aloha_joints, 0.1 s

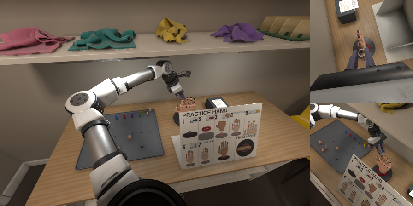R joints -34 98 85 97 64 65 32, 738 -259 214, -2 -56 -83, -100 4 0, 21. Torso joints 631. Base. Camera 252 -13 629, 73 -12 -67, -16 -99 0
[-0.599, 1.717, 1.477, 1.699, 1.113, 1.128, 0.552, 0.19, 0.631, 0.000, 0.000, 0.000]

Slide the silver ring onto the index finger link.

[-0.597, 1.711, 1.484, 1.701, 1.120, 1.121, 0.552, 0.00, 0.631, 0.000, 0.000, 0.000]
